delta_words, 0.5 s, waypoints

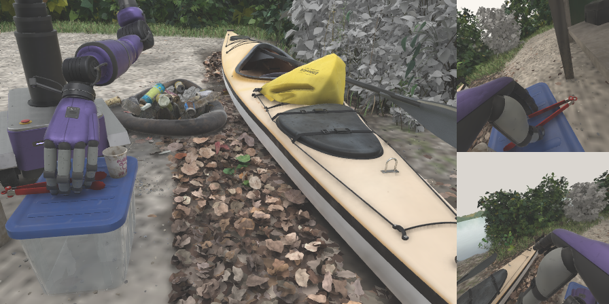R -354 -63 1147, 73 63 26, 44 -15 -88, 168, tips 26 -19 216, 37 182 218, 7 183 219, -22 184 213, -49 181 180. L -481 504 869, -18 98 -8, -23 4 97, 49, tips 27 -41 218, 37 -117 219, 7 -116 219, -22 -116 213, -49 -118 191. Camera 778, 0 43 90, 100 0 0

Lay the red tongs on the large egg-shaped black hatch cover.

R right 0t500500500i500500500m500500500r500500500l500500500 L down 2 tipaway 0 close 6t500500500i500508500m500502500r500499500l501500500
